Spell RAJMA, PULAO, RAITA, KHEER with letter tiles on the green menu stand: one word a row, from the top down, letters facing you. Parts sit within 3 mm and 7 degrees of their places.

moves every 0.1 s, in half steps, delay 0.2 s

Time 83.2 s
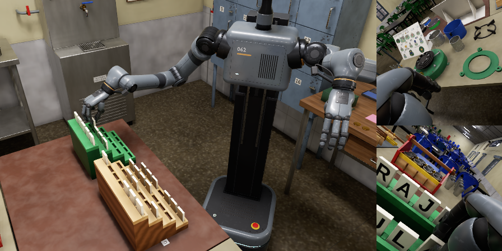C534 R398699550482598487420478445002t517537623i524555625m506555624r486543556e487683631 L606645455500600499531501595096t517513622i529394623m506393625r482393621e687631522

R499514502
R500516500
R500518500t505527488i499484493m500489494
R500512500t502510497i500494498m500496498
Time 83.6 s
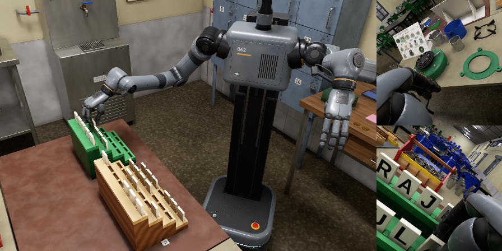C534 R398702551483598485420478444002t517537623i524555625m506555623r486543556e488684631 L606645455500600499531501595096t517513622i529394623m506393625r482393621e687631522

Rt500499500i500501500m500501500
R500500500t500499500i500501500
Rt500499500i500502500m500502500
Rt500499500i500502500m500502500
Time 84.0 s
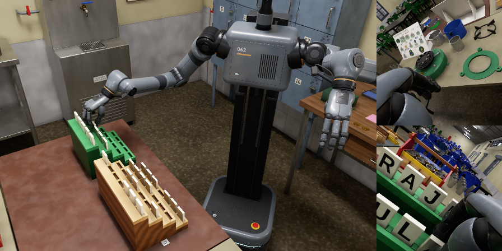C534 R398704551483598485420478444006t517534623i524557625m506557624r486543556e488684631 L606645455500600499531501595096t517513622i529394623m506393625r482393621e687631522

Rt500495500i501507500m500506500r500499502
Rt500495500r500499505
R500500500t500497500r500499505
Rm500502501r500499505
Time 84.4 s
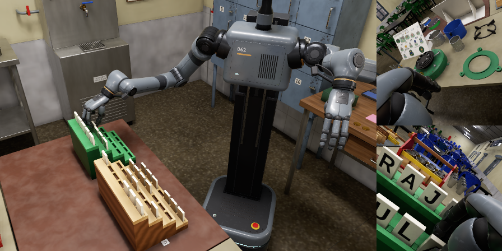C534 R398704551483598485420478444013t517532623i525561625m506560624r487542557e488684631 L606645455500600499531501595096t517513622i529394623m506393625r482393621e687631522

Rr500499505
R500498500r500499504
R500494500r500499503
R500478500
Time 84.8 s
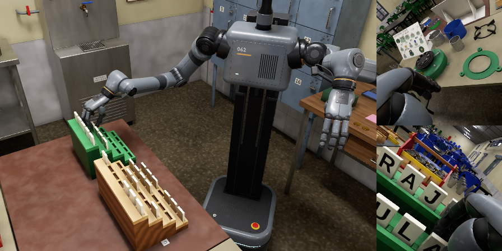C534 R398704551483598485420478444018t517530623i525564625m506564625r487541564e488684631 L606645455500600499531501595096t517513622i529394623m506393625r482393621e687631522

R501462498
R508454493
R518460486
R534480471e498500496
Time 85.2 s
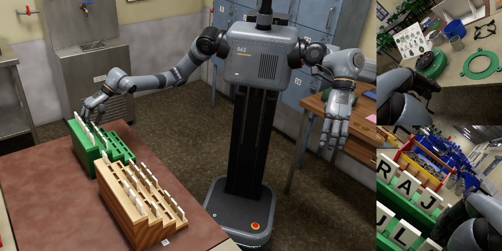C534 R399697550483598485420478444018t517530623i525564625m506564625r487540566e486683631 L606645455500600499531501595096t517513622i529394623m506393625r482393621e687631522

R551502455
R564514443502502501500
R572520436
R574522433499500502500
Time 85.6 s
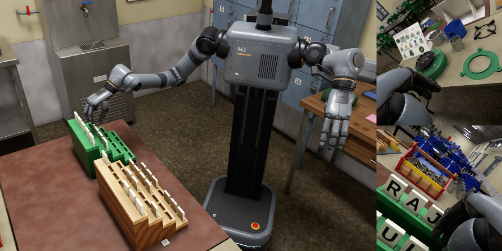C534 R409696541483597486420478445018t517530623i525564625m506564625r487540566e488685628 L606645455500600499531501595096t517513622i529394623m506393625r482393621e687631522

R576522434
R576522434502500501500
R573522435502500501500
R574522433
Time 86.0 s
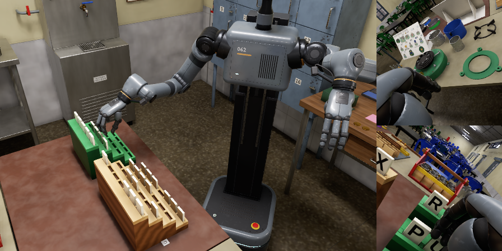C534 R423700528482597486420477445018t517530623i525564625m506564625r487540566e493690621 L606645455500600499531501595096t517513622i529394623m506393625r482393621e687631522

R575522436499500502500e517516463
R576522434e519514461
R576522434e521514455
R574520433502500501500e521512451
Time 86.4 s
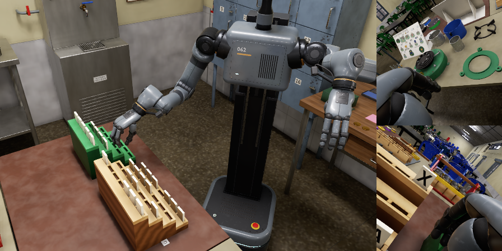C534 R439705514480597486420475446018t517530623i525564625m506564625r487540566e498694612 L606645455500600499531501595096t517513622i529394623m506393625r482393621e687631522

R574520433e523510449
R575522436e524508451
R571522438499500502500e523508452
R562520446e519504457
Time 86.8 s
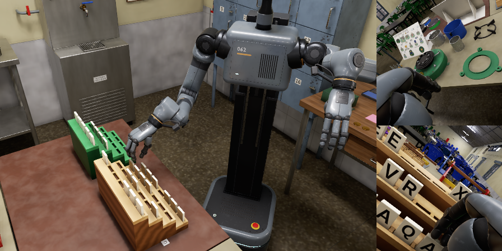C534 R456709499479597487420475446018t517530623i525564625m506564625r487540566e503697601 L606645455500600499531501595096t517513622i529394623m506393625r482393621e687631522

R551520455
R533524472500500500500
R515528486
R505524496
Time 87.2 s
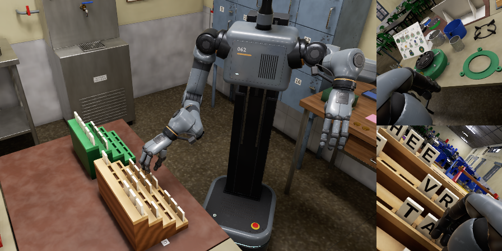C534 R468714488478597486420474446018t517530623i525564625m506564625r487540566e506697594 L606645455500600499531501595096t517513622i529394623m506393625r482393621e687631522

R500514500
hold
hold
hold
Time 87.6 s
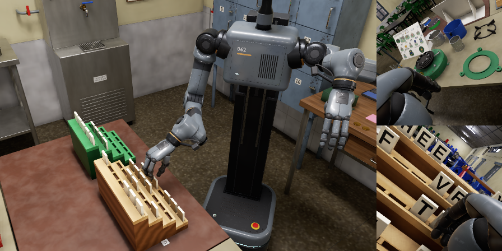C534 R469718487478597486420474446018t517530623i525564625m506564625r487540566e507698594 L606645455500600499531501595096t517513622i529394623m506393625r482393621e687631522

R499514502
R499526502t500502500i500495499m500497500
R499530502t500505500i499493499m500495500
R500526500m500494500
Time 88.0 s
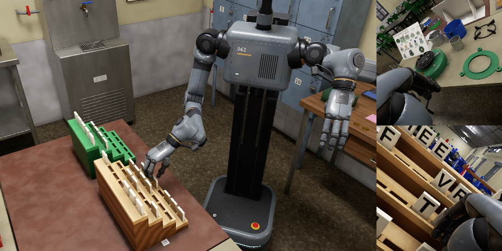C534 R469722487478597487420474446015t517531623i525561625m506562625r487540566e507698595 L606645455500600499531501595096t517513622i529394623m506393625r482393621e687631522

R500516500t500504500i500495500m500494500
Rt500504500i500496500m500494500
Rt500499500i500499500m500494499
R500498500t502513496i500495498m500494497r500500499
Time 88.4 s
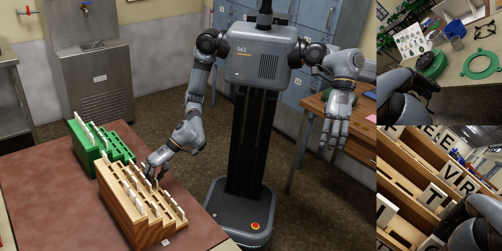C534 R469725487478597486420474446006t516534624i524556625m506556626r487540566e508698595 L606645455500600499531501595096t517513622i529394623m506393625r482393621e687631522

R498492499t504527489i499488495m500489493r500500497
R498480499t505538481i499483492m500485490
R500460500t505535481r500500497
R499444502t505535482i498481492m500483490r500500497
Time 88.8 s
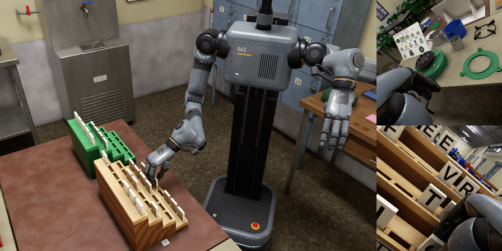C534 R469723487478597487420474446002t516536623i524555624m506555624r487540564e507698595 L606645455500600499531501595096t517513622i529394623m506393625r482393621e687631522

R492438507i498481491e487496490
R482440517m500482490r500500497
R466456532
R449468549501500498500r500501497
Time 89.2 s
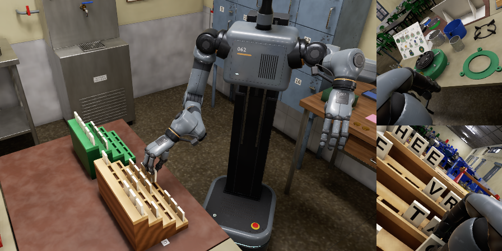C534 R467710489478597486420474446002t516537623i524555624m506555624r487540561e505697594 L606645455500600499531501595096t517513622i529394623m506393625r482393621e687631522

R435476561
R427478568
R423478570t506535482m500483490r500501499
R426478570501500498500e475488551
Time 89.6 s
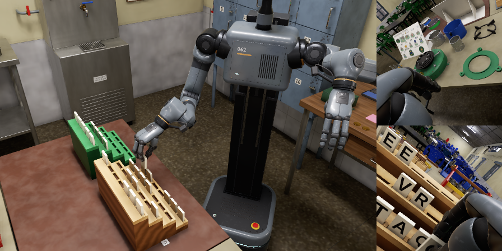C534 R454704501479597487420475446002t516537623i524555624m506555624r487541558e502697602 L606645455500600499531501595096t517513622i529394623m506393625r482393621e687631522

R426478570e473486550
R426478570e478486546
R426480570e481486546
R426478570
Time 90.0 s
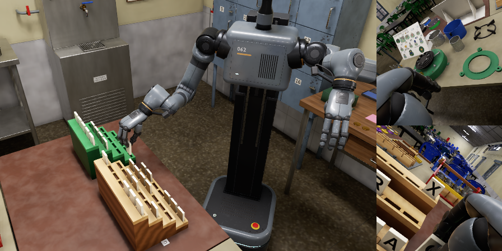C534 R436699519480597487420476445002t516537623i524555624m506555624r487542557e497694613 L606645455500600499531501595096t517513622i529394623m506393625r482393621e687631522

R426478570498500499500
R426478570
R426478570501500498500
R426480570
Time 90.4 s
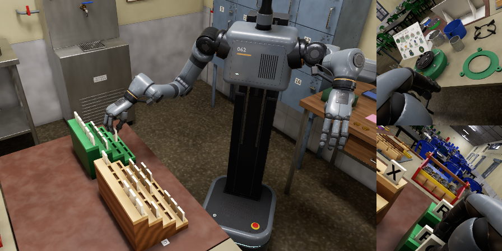C534 R422695532481597486420476445002t516537623i524555624m506555624r487542557e493690622 L606645455500600499531501595096t517513622i529394623m506393625r482393621e687631522

R426478570
R425478571
R427478568
R432482564500500500500
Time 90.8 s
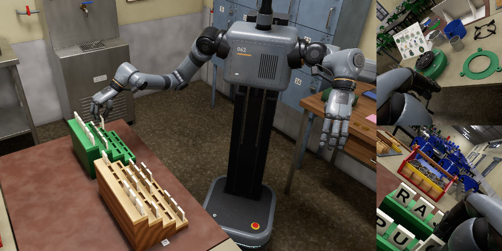C534 R405690547482597487420477445002t516537623i524555624m506555624r487542557e488685628 L606645455500600499531501595096t517513622i529394623m506393625r482393621e687631522

R443494553
R459512539
R476532522
R491546508
